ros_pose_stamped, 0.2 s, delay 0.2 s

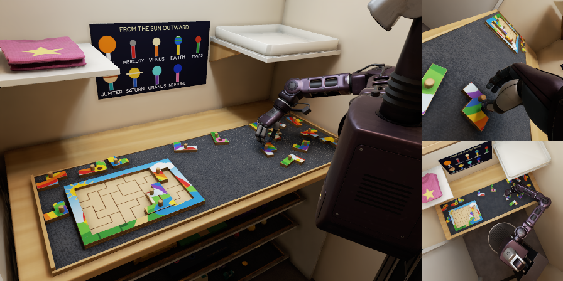R 342 -418 56, 1 0 -100, 56 83 1, 21, tips 13 22 105, 20 55 105, 6 56 105, -8 34 55, -18 33 49. Base. Camera 132 522 572, 36 -79 -49, -89 -45 7
pose: {position: {x: 0.3424, y: -0.4184, z: 0.0557}, orientation: {x: 0.294, y: 0.956, z: 0.003, w: 0.004}}
gripper: {position: 0.0209}
thumb: {thumb_x: 0.0125, thumb_y: 0.0223, thumb_z: 0.1048}
index: {index_x: 0.0204, index_y: 0.0554, index_z: 0.1052}
middle: {middle_x: 0.0056, middle_y: 0.0562, middle_z: 0.1048}
ring: {ring_x: -0.0079, ring_y: 0.0342, ring_z: 0.0553}
little: {little_x: -0.0183, little_y: 0.0327, little_z: 0.0495}
base: {forward: 0.0000, left: 0.0000, turn_left: 0.000}

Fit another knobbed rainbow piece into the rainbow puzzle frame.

pose: {position: {x: 0.3443, y: -0.4183, z: 0.0538}, orientation: {x: 0.293, y: 0.956, z: 0.000, w: 0.003}}
thumb: {thumb_x: 0.0127, thumb_y: 0.0218, thumb_z: 0.1039}
index: {index_x: 0.0204, index_y: 0.0553, index_z: 0.1052}
middle: {middle_x: 0.0055, middle_y: 0.0563, middle_z: 0.1048}
ring: {ring_x: -0.0079, ring_y: 0.0342, ring_z: 0.0550}
little: {little_x: -0.0182, little_y: 0.0327, little_z: 0.0495}
base: {forward: 0.0001, left: 0.0002, turn_left: 0.000}
